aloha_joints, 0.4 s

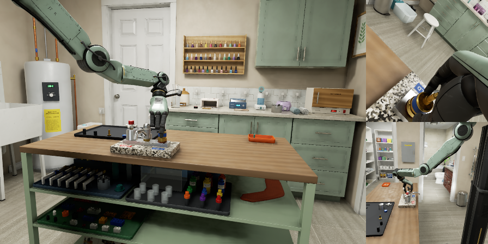R joints 19 39 45 -27 -110 132, 564 -271 914, 0 0 -100, -90 -44 0, 24, tips 20 26 149, 20 86 150, 8 53 90, -13 48 80. Torso joints 796. Base. Camera -340 -804 1143, 89 42 -17, 43 -90 2
[0.328, 0.676, 0.787, -0.469, -1.913, 2.299, 0.21, 0.020, 0.026, 0.149, 0.020, 0.086, 0.150, 0.008, 0.053, 0.090, -0.013, 0.048, 0.080, 0.796, 0.000, 0.000, 0.000]

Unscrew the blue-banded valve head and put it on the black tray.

[0.328, 0.675, 0.788, -0.468, -1.914, 2.297, 0.02, 0.020, 0.035, 0.148, 0.021, 0.073, 0.149, 0.008, 0.053, 0.089, -0.013, 0.048, 0.079, 0.796, 0.000, 0.000, 0.000]
